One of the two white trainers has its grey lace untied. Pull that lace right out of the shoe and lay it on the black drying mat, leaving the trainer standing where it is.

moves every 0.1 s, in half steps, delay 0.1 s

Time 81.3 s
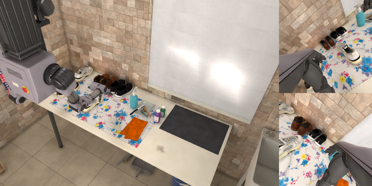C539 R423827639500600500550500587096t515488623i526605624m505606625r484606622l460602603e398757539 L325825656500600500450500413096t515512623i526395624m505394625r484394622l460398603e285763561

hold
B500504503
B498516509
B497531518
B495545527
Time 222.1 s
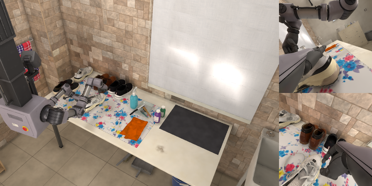C539 R406852687475597502548510587005t515533625i522561626m505544574r489540566l473537560e373831596 L363879663541586471417549526030t556396574i530356596m505347602r480355597l455373579e291840613

Rt500501500 Li495509509r505513513l502499496
Li495508509r505514513l502499496
Li495508509r505514513l502499497
Rr500499500 Li495508508r505514513l502499497
R496506498500492500500t500499500 Li495508509r505514513l502499497
R492510497498478498500 Li495507508r505513513l502499496
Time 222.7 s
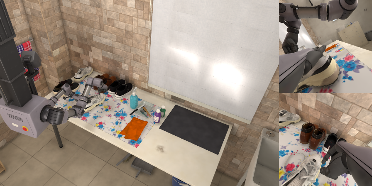C539 R406852687476597502547510587002t515534625i521559625m505544574r489540566l473538560e373831596 L363879663541586471417549526029t556396574i530358598m505347602r480355598l455373579e291840613

R490514497498466496500 Li495507508r505513513l502499496
R488516497496462496500 Li495508509r505514513l502499496
R488516497496462498500 Li495508509r505514513l502499497
R488512497498462498500 Li495508509r505514513l502499497
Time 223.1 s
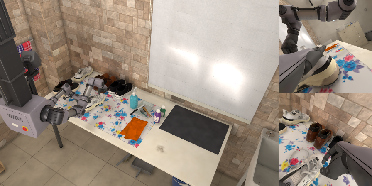C539 R404854687479598495526511596003t515533625i521559625m505544574r489540566l473538560e375829597 L363879663541586471416548526030t556396574i530356596m505347602r480355598l455373578e291840613

R489514495498460496500 Li495509509r505514513l502499497
R487518495496460496500 Li495509509r505514513l502499496
R486518496496462496500 Li495508509r505514513l502499496
R486520498498462496500 Li495508509r505514513l502499496
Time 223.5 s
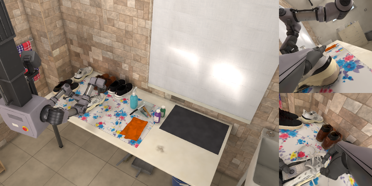C539 R403857686483598488502512599003t515533625i521559625m505544574r489540566l473538560e377827598 L363879663541586471416549526029t556396574i530358598m505347602r480355598l455373579e291840613

R488526497498468498500 Li495508508r505514513l502499496
R492530497498480498500 Li495508509r505514513l502499496
R494530497 Li495507508r505514513l502499496
R494528497500498500500 Li495507508r505513513l502499496
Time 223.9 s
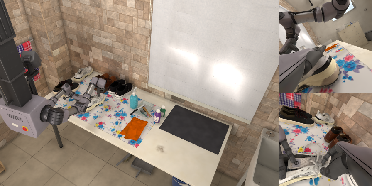C539 R401862686489598484479514597003t515533625i521559625m505544574r489540566l473538560e378824599 L363879663541586471417549526030t556396574i530357597m505347602r480355598l455373578e291840613

R496522498 Li495508509r505513513l502499497
Li495508509r505514513l502499497
Ri500502501 Li495508509r505514513l502499497
Rt500502500i500502501 Li495509509r505513512l502499496
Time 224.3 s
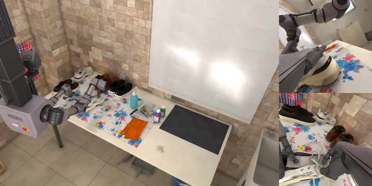C539 R401865687489598484479513597002t515533625i521558625m505544574r489540566l473538560e378824599 L363879663541586471416549526030t556396574i530356596m505347602r480355598l455373579e291840613

Rt500506500i500498501 Li495509509r505514512l502499496
Ri500497501 Li495508509r505514512l502499496
Rt500506500i500496501 Li495508509r505514513l502499496
Rt500505500i499494500 Li495508508r505513513l502499497
Rt500506500i499493499 Li495508509r505513513l502499497
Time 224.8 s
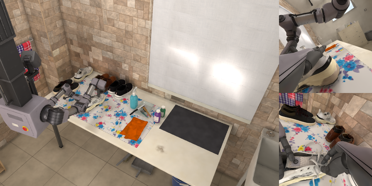C539 R401865687489598484479513597000t515540625i521555626m505544574r489540566l473538560e378824599 L363879663541586471417548526030t556396574i530357597m505347602r480356597l455373578e291840613

Rt500506500i499492498 Li495508509r505514514l502499497
Rt500507499 Li495507508r505514513l502499496
Rt501508497i499489496r500500499 Li495508509r505514513l502499496
Rt502515494i499483493m500500497r500500497l500500498 Li495508509r505514513l502499496
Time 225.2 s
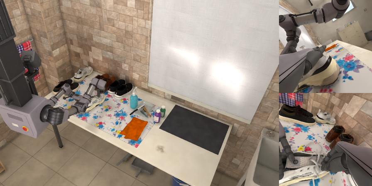C539 R401865687489598484479513597000t515542626i521553626m505544574r489540566l473538560e378824599 L363879663541586471417548526030t556396574i530356597m505347602r480355597l455373579e291840613

Rt502520492i498478490 Li495508509r505514513l502499496
Rm500500497r500500497l500500497 Li495509509r505514513l502499496
Rm500500497r500500497 Li495509509r505514513l502499496
Rt504517493m500500497l500500498 Li495509509r505514513l502499496
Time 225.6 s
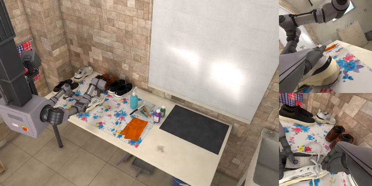C539 R401865687489598484479513597000t513545624i521551626m505544571r489540563l473538557e378824599 L363879663541586471417549526030t556396574i530357597m505347602r480355598l455373579e291840613

Rm500500497r500500497l500500498 Li495508508r505514513l502499496
Rm500500497r500500497l500500498 Li495507508r505514513l502499496
Rm500500497l500500498 Li495506507r505514513l502499496
Rm500500497r500501498l500501498 Li495506507r505514513l502499496
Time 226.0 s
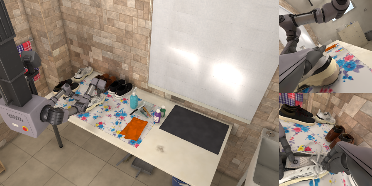C539 R401865687489598484479513597000t512545624i521551626m505544567r489540559l473538555e378824599 L363879663541586471417549526029t556396574i530358598m505347602r480355597l455373578e291840613

Rm500500497r500501498l500501498 Li495507508r505514513l502499496
R501502490498506500500m500501498l500501498 Li495507508r505514513l502499497
R507490489498518500500m500501498r500501499l500501498 Li495507508r505514513l502499497
R511478491498526500500 Li495508509r505514513l502499497
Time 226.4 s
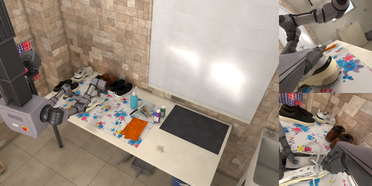C539 R401864686489598484482514597000t512545624i521550626m505544564r488541557l472539552e378826599 L363879663541586471417549526030t556396574i530356597m505347602r480355597l455373579e291840613

R513470495498528500500r500502499l500501499 Li495508509r505514513l502499496
R513470495498528500500 Li495508509r505514513l502499496
R513470493498530500500 Li495508509r505514513l502499496
R509478495498524502500 Li495508509r505514513l502499496
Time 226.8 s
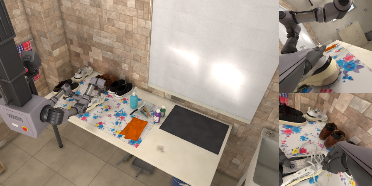C539 R404858685486598486502515599000t512545624i521550626m505545563r488543556l472540551e377827598 L363879663541586471416549526030t556396574i530356596m505347602r480355597l455373579e291840613

R504490496 Li495508509r505514513l502499496
R500500496498502500500 Li495509509r505514513l502499496
Li495509509r505514513l502499497
Li495508509r505514513l502499497
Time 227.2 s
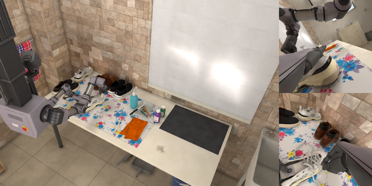C539 R405856685484598486510515598000t512545624i521550626m505545563r488543556l472540551e377826598 L363879663541586471416548526030t556396574i530357597m505347602r480355597l455373578e291840613

Li495508508r505514513l502499497
Li495508508r505514514l502499497
Li495508508r505514514l502499496
R500502496500502500500 Li495507508r505514514l502499496
R511502493500514504500 Li495508509r505514513l502499496
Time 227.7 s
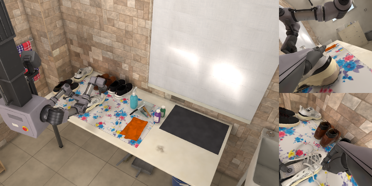C539 R405856685484598486510516598000t512545624i521550626m505545563r488543556l472540551e377826598 L363879663541586471416548526029t556396574i530358598m505347602r480355597l455373578e291840613

R523502490499526506500 Li495507508r505514514l502499497
R530506487499530506500 Li495507508r505514513l502499497
R532512485502526504500 Li495507508r505513513l502499497
R534524486506514499500 Li495507508r505512512l502499497
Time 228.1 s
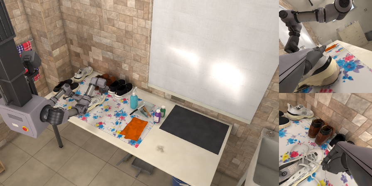C539 R411857684478597490528516595000t512545624i521550626m505545563r488543556l472540551e379828596 L363879663541586471416549526030t556396574i530357597m505347602r480355598l455373579e291840613

R530528487511504495500 Li495507508r505513512l502499497
R517522488509500495500 Li495508509r505512512l502499497
Lt495499501i495508509r505513512l502499497
R498502498 Li495508509r505514513l502499496
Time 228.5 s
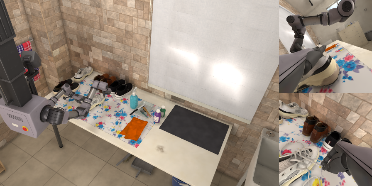C539 R415860682481598496530510595000t512545624i521550626m505545563r488543556l472540551e381833593 L363879663541586470416549526030t556397574i530356596m505347602r480355597l455373579e291840613

Li495508509r505514513l502499496
Li495508509r505513513l502499496
Rt505517493 Li495508509r505513512l502499497
R494510495504500498500t505511496i499486494m500500502r500499501l500499501 Li495508509r505513512l502499497
R493520493510502497500t504495499i500502499m500499506r500499505l500499504 Lt495498499i495508509r505514513l502499497
R489528491512502497500t504482500i502518501m500497508r501496507l501497506 Li495508509r505513512l502499496
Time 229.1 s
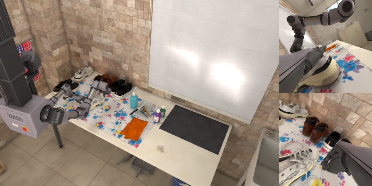C539 R415861682481598497530509595000t511545624i521550626m505545563r488543556l472540551e381833592 L363879663541586470416549526031t556397575i530356597m505347602r480356598l455373579e291840613

R491526491512500497500t504480500i502520500m500499508r500498507l501498506 Li495508509r505513512l502499496
R493518493508500497500t502481500i502519500m500500506r500499506l500499505 Lt498499499i495508509r505513512l502499496
R496508496504500498500t500492500i501506499 Li495508509r505513512l502499496
R503494506514500498500t500498500i500501500 Lt498499500i495508509r505513513l502499496
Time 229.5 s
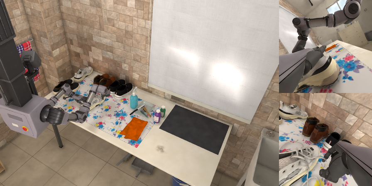C539 R414865682484599505531500595017t515524624i522569625m505543573r489540565l473537558e378839587 L363879663541586470416549526030t556397574i530356596m505347602r480355597l455373579e291840613

R510482515526500497500t500504501i500501501 Lt498500500i495508509r505513513l502499496
R504466515t500506501i500498501 Li495508509r505513513l502499496
R495448513504502504500t500509500i500494500 Li495508509r505513513l502499496
R479448512489510509500t500506500i499490500 Lt494498501i495508509r505513513l502499496
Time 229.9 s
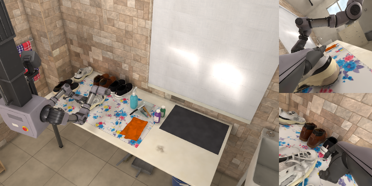C539 R415862685485598516531489595016t515526625i523570626m505543574r489540566l473538559e379841585 L363879663541586470416548526031t557397574i530356596m505347602r480355597l455373578e291840613

R467464504481520512500t500505500i500494500 Li495509509r505513513l502499496
R460480502476526514500t500503500i500495500 Li495509509r505513512l502499496
R460486500474528513500t500504499i500495499 Lt498499500i495509509r505512512l502499496
R472492499483518510500t500501500i500498500 Lt497499499i495508508r505512512l503499497
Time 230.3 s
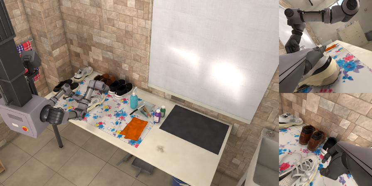C539 R409853686479597508543502590004t515533625i522561626m505543574r489540566l473538559e375834593 L363879663541586471416548526030t556397575i530358598m505347602r480355597l455373578e291840613

R488498499492508503500 Li495507508r505513512l503499497
Lt495498500i495507507r505513512l503499497
Lt494498500i495507508r505513512l503499497
Lt495498500i495507508r505514513l503499497
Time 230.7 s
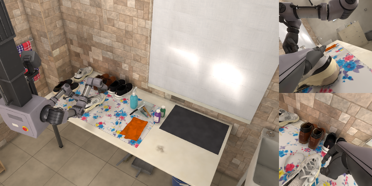C539 R406852686475597502550511586002t515534625i521559626m505543574r489540566l473538559e372831596 L363879663541586471416548526029t556397574i530358598m505347602r480355597l455373578e291840613

R496504496 Li495508508r505514513l503499497
R478522500494502503500 Li495507508r505514513l503499497
R453544503485504508500 Lt495499501i495507508r505514513l503499497
R449554505483504508500 Li495507508r505513513l503499497
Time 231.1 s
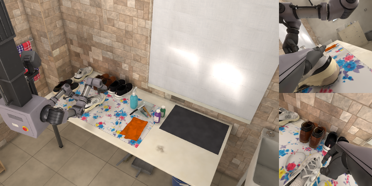C539 R403854687474597499551514585002t515534625i521559626m505543574r489540566l473538559e372831596 L363879663541586471416549526029t556396574i530358597m505347602r480355597l455373578e291840613

R461552504487504505500 Li495507508r505514513l503499497
R478546502 Li495507508r505514513l503499497
R488540499 Li495507508r505514513l503499497
R496532498 Li495508508r505514513l503499497
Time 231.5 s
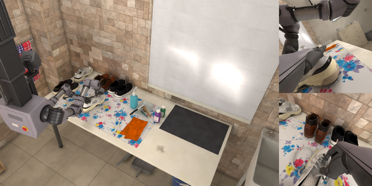C539 R396864688471595493552522583002t515534625i521559626m505543574r489540566l473538559e367830598 L363879663541586471416548526030t556397575i530357597m505347602r480355597l455373579e291840613

R498522498 Li495508509r505514513l503499497
Rt499500500 Li495507508r505514513l503499497
Li495507508r505513513l503499496
R499506494t499502500i500499500 Lt496498499i495507508r505513513l503499496
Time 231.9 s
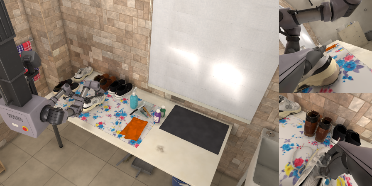C539 R396867688471595493552522583002t516534625i521558626m505543574r489540566l473538559e367831597 L363879663541586471416548526030t556397575i530357597m505347602r480355597l455373579e291840613

Rt499505500i500495500 Li495508508r505513513l502499496
Rt499506500 Li495508509r505514513l503499496
R498504496t499506500i500494500 Li495508509r505514513l503499496
Rt499507499i500494499 Li495507508r505514513l503499497
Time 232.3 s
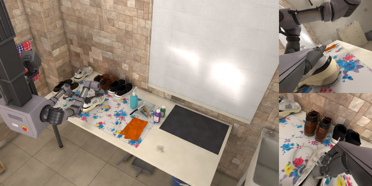C539 R396868688471595493552522583000t516538625i521554626m505543574r489540566l473538559e367831597 L363879663541586471416548526030t556396574i530357597m505347602r480355597l455373578e291840613

Rt499508499i500494499 Lt495499501i495508509r505514513l503499497
Rt499508499i499494498 Li495508509r505514513l503499497
Rt499508499 Li495508509r505514513l503499496
Rt500510497i499492497 Li495508509r505514513l503499496
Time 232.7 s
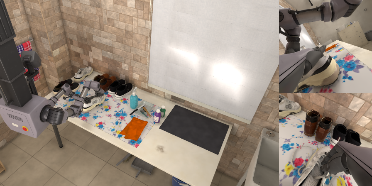C539 R396868688471595493552522583000t516539626i521552626m505543574r489540566l473538559e367831597 L363879663541586471417549526030t556397574i530356597m505347602r480355597l455373579e291840613

Rt501517494i499485494m500500497r500500497l500500498 Li495508509r505514513l503499496
Rt501522491i498479491 Lt493497500i495508509r505514513l503499496
Rm500500497r500500497l500500497 Li495508509r505514513l503499496
Rm500500497r500500497 Lt495498500i495509509r505514513l503499496
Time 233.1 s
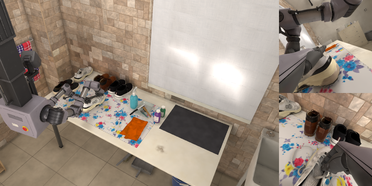C539 R396868688471595493552522583000t515541626i521551626m505543571r489540563l473538558e367831597 L363879663541586471417549526030t556397574i530356596m505347602r480355598l455373579e291840613

Ri498480491m500500497r500500497l500500498 Li495509509r505514513l503499496
Rm500500497l500500498 Li495508509r505514513l503499496
R500500496m500500497r500500497l500500498 Li495508508r505514513l503499496
R505488494498498502500m500500497l500501498 Li495508508r505514513l503499496
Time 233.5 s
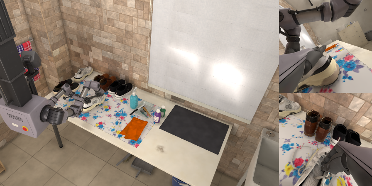C539 R396868688471595493552522583000t515541625i521551626m505543568r489540560l473538555e367831597 L363879663541586471417549526030t557396574i530357597m505347602r480355597l455373578e291840613

R513472493498496502500m500500497r500501497l500501498 Li495508509r505514513l503499496
R519458494498494500500t502522492m500500497l500501498 Li495508509r505514513l503499496
R519456492498492498500m500501498l500501498 Li495508508r505514514l503499497
R513470493t503519493i499483492m500501498r500501499 Li495507508r505514514l503499497
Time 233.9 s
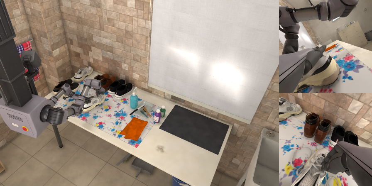C539 R399862688471595491549523584000t514542625i521549625m505543564r488541557l473539552e369829598 L363879663541586471416548526030t557397574i530357597m505347602r480355597l455373578e291840613

R502490496t502514495i499488495m500501499l500501499 Li495507508r505514513l503499497
Rt502511496i499490496r500501499 Li495507508r505514513l503499497
R498500498r500501500 Li495508509r505513513l503499497
Li495508509r505514513l503499496
Rm500500501 Li495508509r505514513l503499496
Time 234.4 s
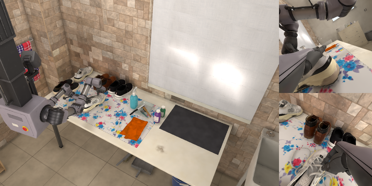C539 R400859687471595490548523585000t514542625i521550625m505545563r488543556l472540551e370828599 L363879663541586471417549526030t557397574i530356596m505347602r480355598l455373579e291840613

Li495508509r505514513l503499496
R500500498 Li495508509r505514513l503499496
Li495508509r505514513l503499496
Li495508509r505514513l503499496
R498502496 Li495509509r505514513l503499496
Lt495498499i495509509r505514513l503499496
Li495508509r505514513l503499496
R505494492 Li495508508r505514513l503499496
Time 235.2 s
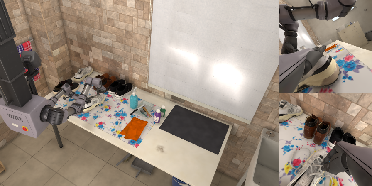C539 R400859687471595490548523585000t514542625i521550625m505545564r488543556l472540551e371827599 L363879663541586471417549526029t556396574i530358598m505347602r480355597l455373578e291840613

R524474483502498498500 Li495508508r506514513l503499497
R543458475504496496500 Lt495499501i495508509r506514513l503499497
R547452471504496496500 Li495508509r506514513l503499497
R552452469504496496500t502512496 Li495508509r506514513l503499497
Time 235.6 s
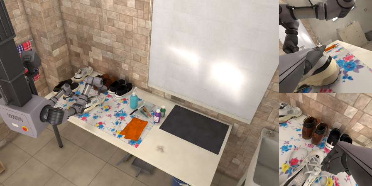C539 R406853684473596492547520586000t514542625i521550625m505545564r488543557l472540551e375828598 L363879663541586471417549526029t556396574i530357597m505347602r480355597l455373578e291840613

R552458469504496496500t502511497 Lt497499500i495507508r506514513l503499497
R554470468505496494500t502513496i499488495 Lt497499500i495507508r506514513l503499496
R560482466505496492500t502512496i499489495m500500499r500500499 Li495507508r506514513l503499496
R562496465505496492500t502511496i499490496 Li495508509r506514513l503499496
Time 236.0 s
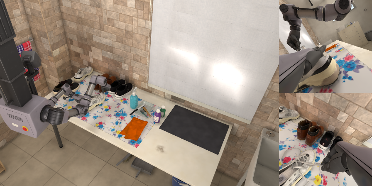C539 R418844678477597495545515588000t514542625i521550625m505545564r488543556l472540551e384829594 L363879663541586471417549526030t557397574i530356597m505347602r480355597l455373579e291840613

R564502463507494493500 Li495508509r506514513l503499496
R556506466505496494500t502512496i499488495 Li495508509r506514513l503499496
R530504481t502511497i499490496r500500501 Li495508509r506513513l503499496
R507504495 Li495508509r506513513l503499496
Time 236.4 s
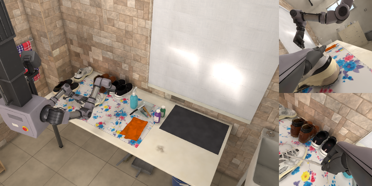C539 R430844672482598498543510590000t513543625i521550625m505545563r488543556l472540551e391831590 L363879663541586471417549526030t557397574i530356596m505347602r480355597l455373579e291840613

Li495509509r506513513l503499496
Rm500500501 Li495509509r506514513l503499496
Li495509509r506514513l503499496
R497512494502500500500 Li495508509r506514513l503499497
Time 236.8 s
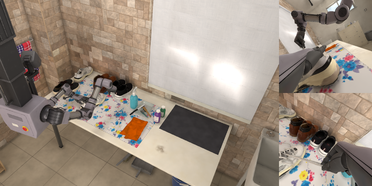C539 R431844672482598498543510590000t513543625i521550625m505545563r488543557l472540551e391831589 L363879663541586471417549526029t557397574i530358598m505347602r480355597l455373578e291840613

R495538489504500498500 Li495508509r506514513l503499497
R494560483504500496500 Li495507508r506514513l503499497
R492566483506500497500 Li495507508r506514513l503499496
R490560485506500497500t503509497i499491497l500500501 Li495507508r506513513l503499496
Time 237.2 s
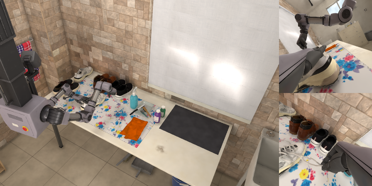C539 R430852670483599501543507590000t513543625i521550625m505545564r488543557l472540551e390836586 L363879663541586471417549526030t557397574i530357597m505347602r480356598l455373579e291840613

R489552489506500499500t502500499i500500499m500499504r500499503l500499503 Li495508508r506513513l503499496
R489540493504500498500t502487500i501513501m500500506r500499505l501497506 Li495508509r506514513l503499496
R489534495504500498500t502483499i501518501m500500506r500497507l501498506 Lt497500501i495508509r506514513l503499496
R490526497504500498500t502482499i502523500m500500506r500498507l500499505 Li495507508r506514513l503499496
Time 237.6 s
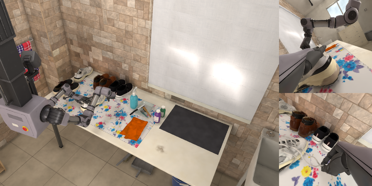C539 R428862669485599505543502590000t514538625i521554626m505544568r488541560l473538556e388842580 L363879663541586471417549526030t557397574i530357597m505347602r480355597l455373578e291840613

R494516495t500490499i501511499m500499505 Li495508509r506514513l503499496
R500500500506500497500t500496500 Lt499499500i495508509r506514513l503499496
R505488513519500494500 Li495508509r506514513l503499496
R502472522525500495500i500499500 Li495508509r506513513l503499496
